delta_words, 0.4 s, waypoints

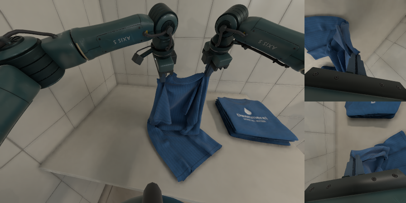R 249 184 470, 14 89 44, 20 41 -89, 4. L 42 188 422, 8 90 42, -19 -40 90, 3. Base. Head 0 36. Camera 1301, 0 59 81, 100 0 0

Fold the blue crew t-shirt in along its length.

R right 29 down 25 away 35 ccw 2 tipleft 2 open 1 L right 29 down 26 away 30 ccw 2 tipleft 1 open 1 B500500500 E501500
